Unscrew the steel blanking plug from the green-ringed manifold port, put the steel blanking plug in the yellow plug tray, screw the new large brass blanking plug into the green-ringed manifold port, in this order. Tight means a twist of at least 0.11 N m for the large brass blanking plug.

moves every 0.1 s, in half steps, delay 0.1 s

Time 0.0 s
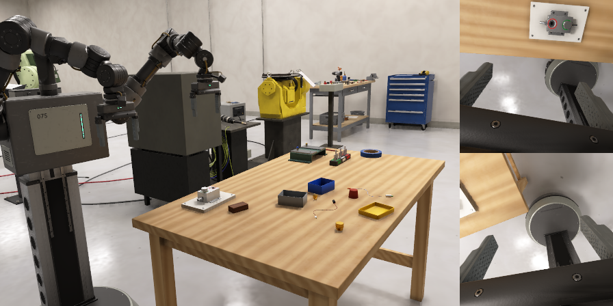C513 R408563563500600500427500432110e340475557 L476554639500600500427500432110e438479690

hold
Re502504491
Re506510480
Re508516472
Re510520469
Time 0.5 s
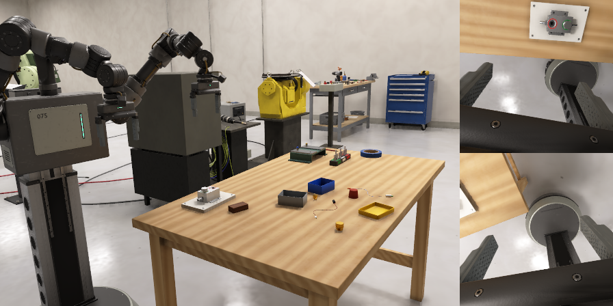C513 R408563563500600500427500432110e341476555 L476554639500600500427500432110e438479690

Re512522471
Re513520475
hold
hold
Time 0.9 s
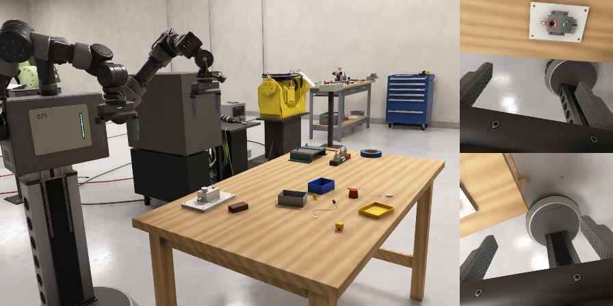C513 R408563563500600501427500432110e343480549 L476553639500600500427500432110e438479690

hold
hold
B500500496
B500500484
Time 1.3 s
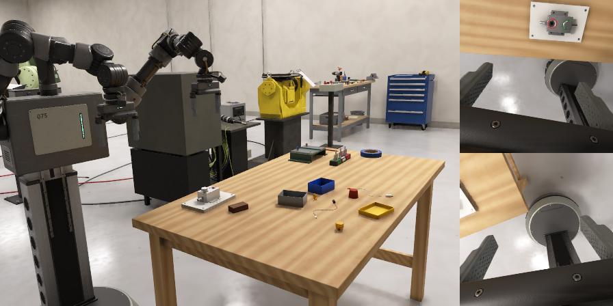C513 R408563563500600500427500432110e343480549 L476554639500600500427500432110e438479690

B500500468
R497500495 L499498494 B500500454
B500500442
L496498495 B500500433
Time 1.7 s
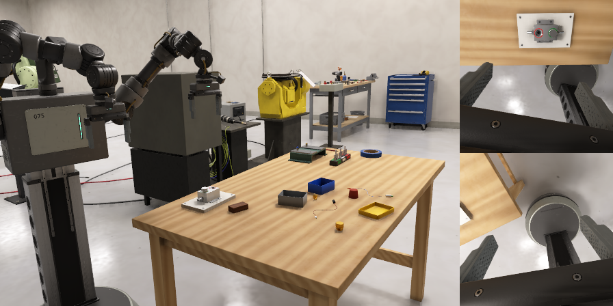C513 R400563554500600500420500440110e336480547 L476554623500600500420500440110e442479680

L497498497 B500500429
B500500428
B500500432
B500500438
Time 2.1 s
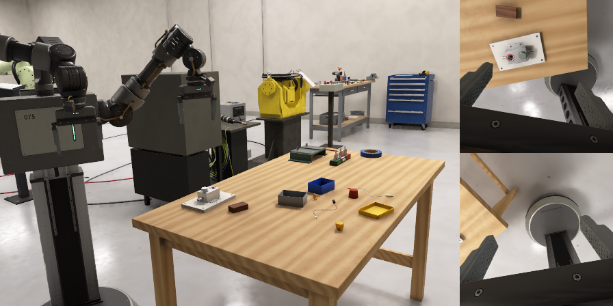C513 R381563538500600500409500458110e318480545 L470553589500600500409500458110e449479653

B500500449
B500500461
L501500504 B500500477
hold
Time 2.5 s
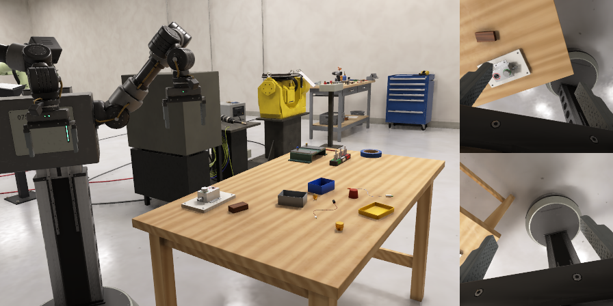C513 R367563530500600500404500471110e304480546 L462553568500600501404500471110e451479632

R504498505 L504502505
hold
R500500500 L501500502
hold
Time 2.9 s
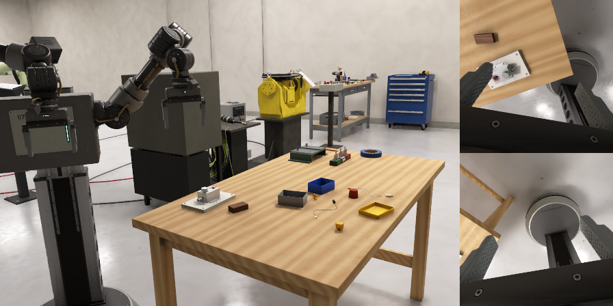C513 R367563530500600500404500472110e303480546 L462554568500600500404500472110e451479630

hold
hold
hold
L502512509500544500460
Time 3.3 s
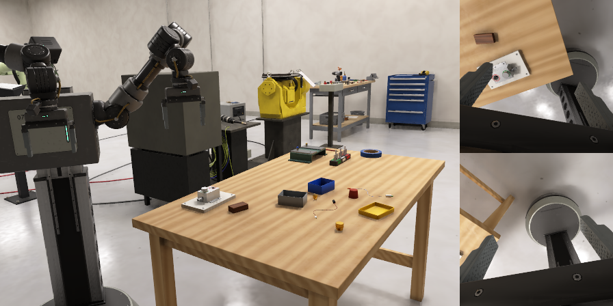C513 R367563530500600500404500472110e303480546 L462554568500600500404500472110e451479630

L504524517500588500460
L506534526500604500460
L506540531500604500460
L509546534499604498465
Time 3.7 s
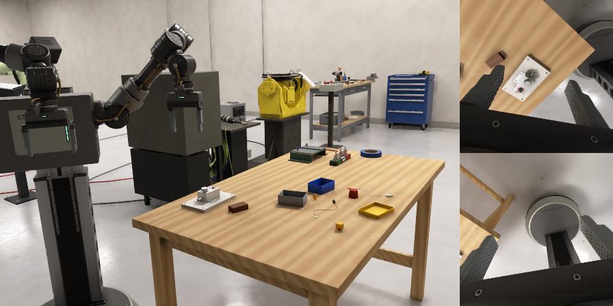C513 R367563530500600500404500472110e303480546 L463559572500600500405500531074e452480633

L510552538499606498500
L508554539500606500500
L508554539500606500500
L510554538502604499500
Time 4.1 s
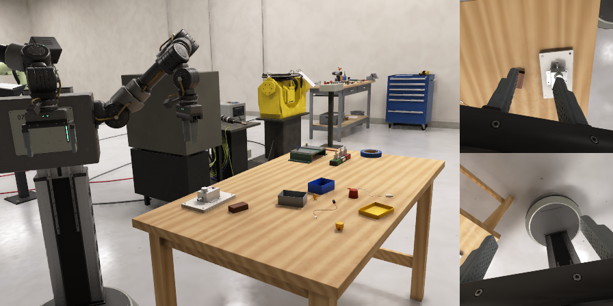C513 R367563530500600500404500472110e303480546 L465570580500600500455500589047e456485641

L510554538500606497500
L508552539499604498500
L508552539500604500500
L510554541500606500500
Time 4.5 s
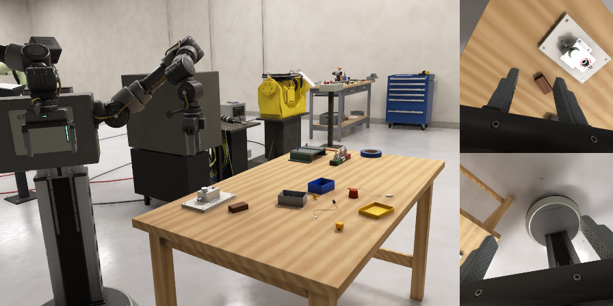C513 R367563530500600500404500472110e303480546 L467582589500600499531501595047e460491647

L508554539502604499500
L508554539502604499500
L508554539500606500500
L508552539500606500500
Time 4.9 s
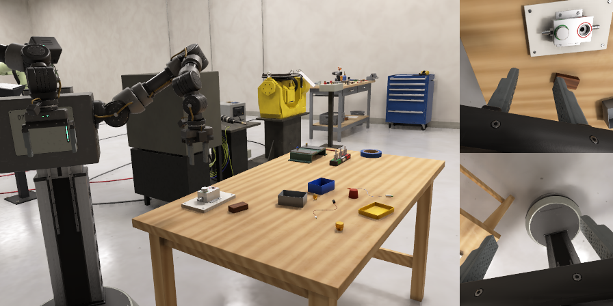C513 R367563530500600500404500472110e303480546 L469594597500600500589500546047e464498653

L510552541499606498500
L510552538500606497500
L509550537502606499500
L506544531502606499500
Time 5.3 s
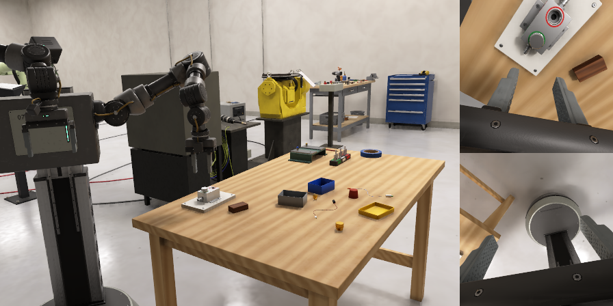C513 R367563530500600500404500472110e303480546 L471606605500600500595500469047e467505659

L507538528500606500500
L505530522500604500500
L504522517500596500500
L500512510500562500500
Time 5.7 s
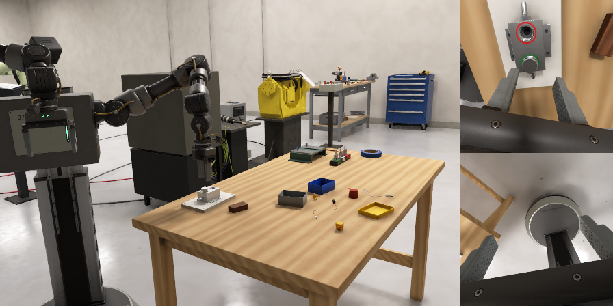C513 R367563530500600500404500472110e303480546 L473613611500600500554500416047e468509661

hold
L500500500499504498500
hold
hold
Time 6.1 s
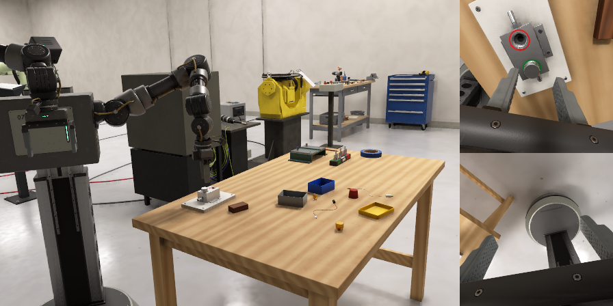C513 R367563530500600500404500472110e303480546 L473614612500600499529499404047e468509662

L494518502
L491536505
L492540503
L494534502503502500500
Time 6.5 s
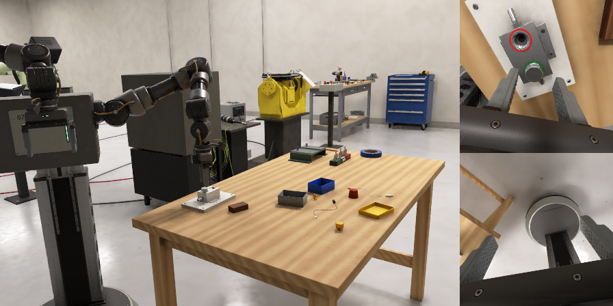C513 R367563530500600500404500472110e303480546 L472619612500600499529499404047e469511662

L496526501
L498520501
L498512501
hold
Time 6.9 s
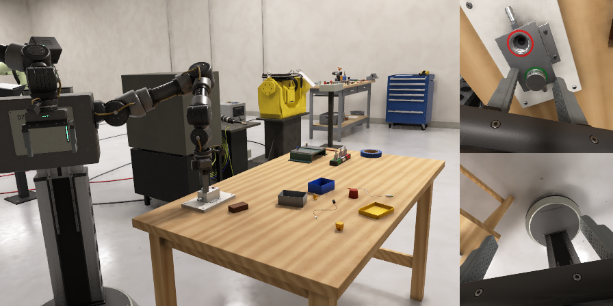C513 R367563530500600500404500472110e303480546 L471624613500600501528501404047e471516660

hold
L500498500499500498460
L500498500499500498460
L500498500500500500460
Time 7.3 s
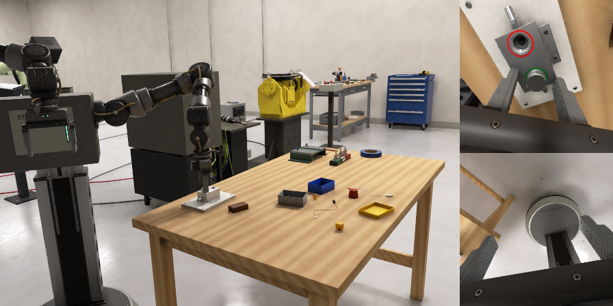C513 R367563530500600500404500472110e303480546 L471625613500600500528500404047e471517660

L500500500500500500462
hold
hold
L500500500500494500500
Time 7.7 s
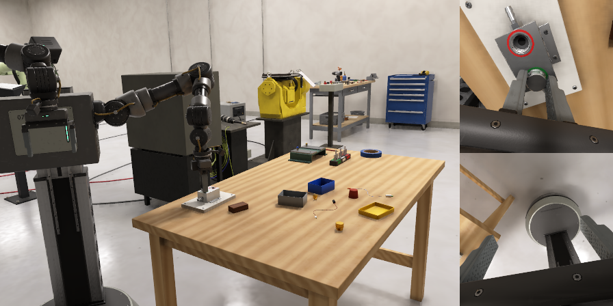C513 R367563530500600500404500472110e303480546 L471625613500600500528500404025e471517660

L500500500500456500500
L500500500498412501500
L500500500498392501500
L500500500500388500500
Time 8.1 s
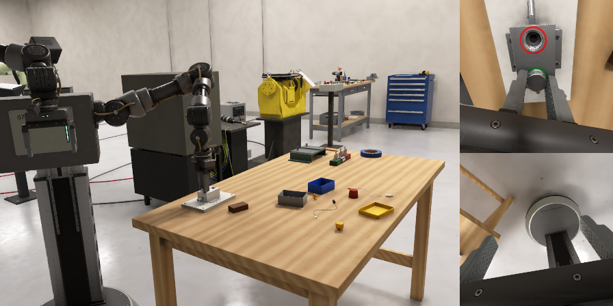C513 R367563530500600500404500472110e303480546 L471625613500600500565500424025e471517661

L500500500500388500500
L500500500500388500500
L500500500500390500500
L500500500500390500500
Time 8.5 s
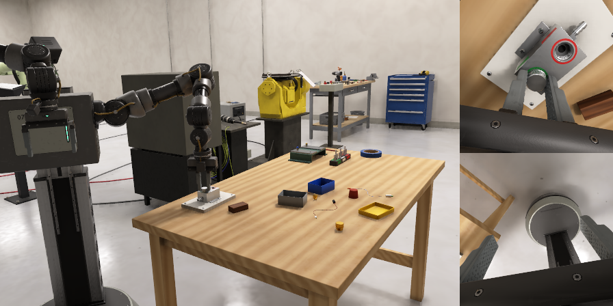C513 R367563530500600500404500472110e303480546 L471625613500600500599500487025e471518661

L500500500500390500500
L500500500498388501500
L500500500498390501500
L500500500500390500500
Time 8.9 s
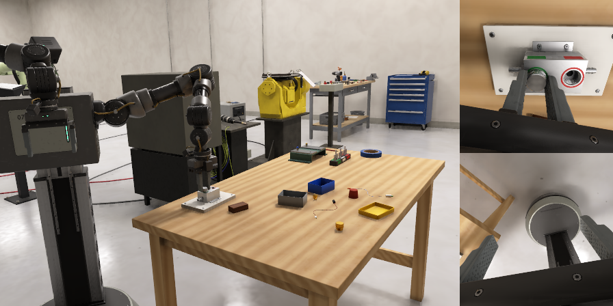C513 R367563530500600500404500472110e303480546 L471625613500600500577500564025e471519662

L500500500500390500500
L500500500498390501500
L500500500500388500500
L500500500500390500500
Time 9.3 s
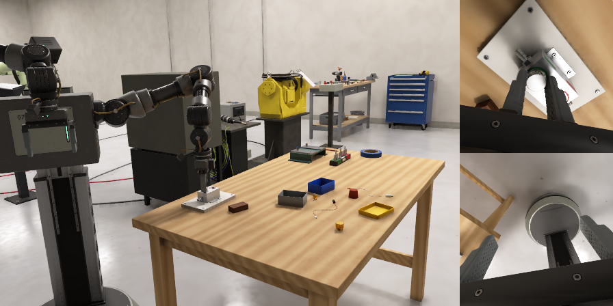C513 R367563530500600500404500472110e303480546 L471625613500600500496500600025e472519662

L500500500500390500500
L500500500500388500500
L500500500500388500500
L500500500500390500500
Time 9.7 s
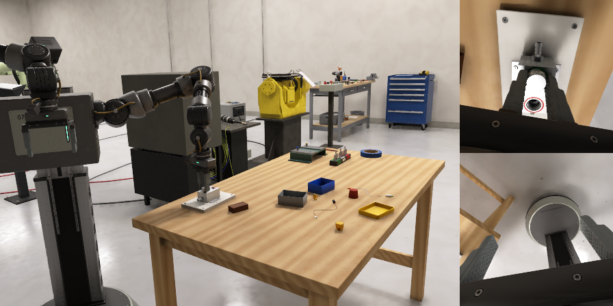C513 R367563530500600500404500472110e303480546 L471625613500600500424500565025e472520663

L500500500500390500500
L500500500500388500500
L500500500500388500500
L500500500500390500500
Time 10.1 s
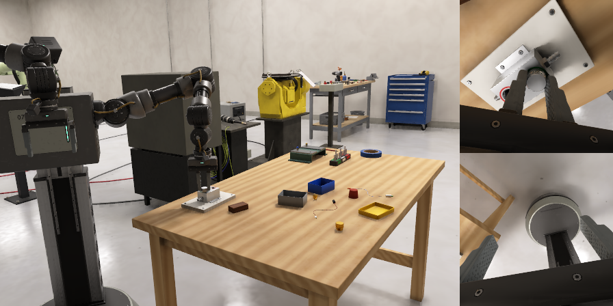C513 R367563530500600500404500472110e303480546 L471624613500600500401500489025e472521663

L500500500500390500500
L500500500500396500500
L500500500500434500500
hold
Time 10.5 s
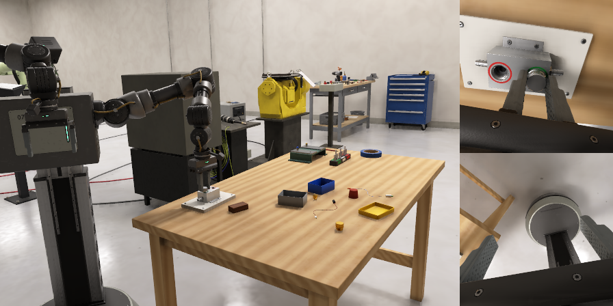C513 R367563530500600500404500472110e303480546 L471624613500600500431500428025e472521663

L500500500499496498500
hold
L500500500500500500500
hold
hold
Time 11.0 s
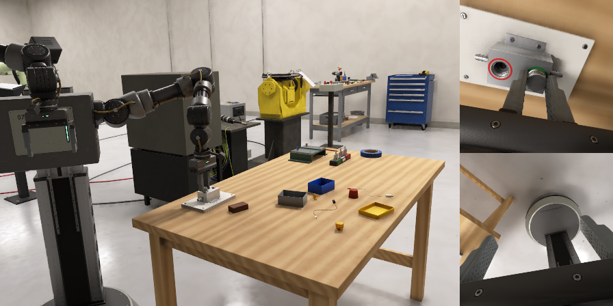C513 R367563530500600500404500472110e303480546 L471624613500600500439500421025e472521664

L500500500500500500510
hold
hold
hold
L498500501500508500500
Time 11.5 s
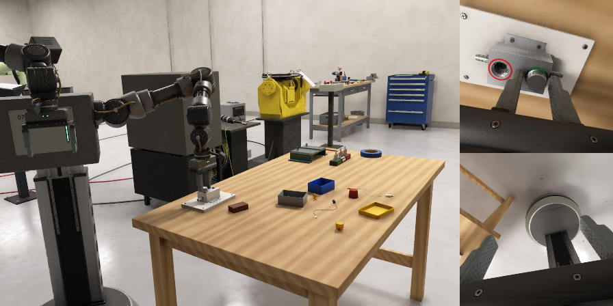C513 R367563530500600500404500472110e303480546 L471624613500600500439500421035e472521664

L498500501500546500500
L500500500500588500500
L499498498500608500500
L499498498500610500500
